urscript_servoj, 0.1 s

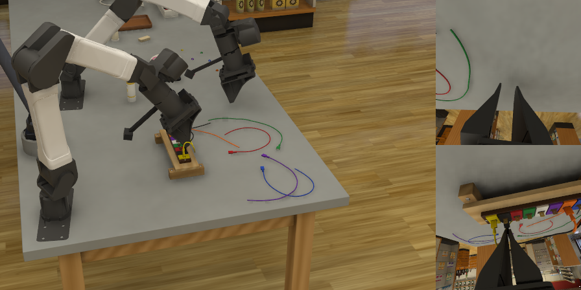R joints 32 -4 125 23 104 19, 371 -135 69, 61 10 -79, -16 99 0, 4. L joints 16 42 68 51 91 6, 527 164 33, 32 -8 -94, 18 98 -2, 24. Camera 283 -1601 960, 10 85 -52, 99 -12 0
servoj([0.5658, -0.0627, 2.1881, 0.3942, 1.8164, 0.3246]) # right
rq_move(240) # right
servoj([0.2790, 0.7269, 1.1810, 0.8943, 1.5873, 0.1005]) # left
rq_move(173) # left

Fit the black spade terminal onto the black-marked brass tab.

servoj([0.5619, -0.0522, 2.1475, 0.4658, 1.7963, 0.3309]) # right
rq_move(244) # right
